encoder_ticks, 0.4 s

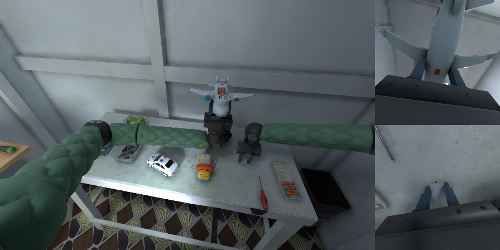R joints 86 46 -112 109 78 -68 67, 700 -204 12, 0 0 -100, 1 100 0, 33. L joints 67 27 -92 106 -114 -96 99, 650 -29 397, 0 0 100, 0 100 0, 51. Torso joints 663. Base. Head 9 39. Camera 149 12 683, 76 13 -64, 16 -99 0
3026,2571,779,3288,2939,1276,2805,33,2806,2355,1000,3254,749,950,3177,51,663,0,0,2048,2155,2492

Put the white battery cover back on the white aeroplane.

3034,2577,785,3296,2947,1266,2803,30,2807,2356,1000,3255,749,951,3176,41,664,0,0,2048,2155,2491
